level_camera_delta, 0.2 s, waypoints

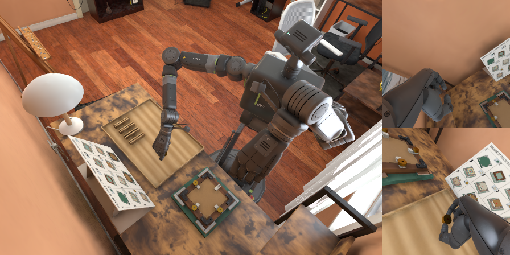R -51 1084 604, 1 100 -1, -34 0 -94, 10, tips 17 29 107, 18 63 108, 7 45 62, -10 42 56, -22 42 51. L 174 524 259, 0 100 0, 75 0 66, 6, tips 17 -32 106, 18 -62 108, 6 -43 74, -10 -41 66, -22 -39 59. Base. Camera 1145, 7 81 59, 100 -8 0

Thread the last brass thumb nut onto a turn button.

R530499483499480501490t500505498i501493497m500499501r500500500l501499501 L500500499500500500499t500500501i500500500m500500500r500500500l500500500 B500500500
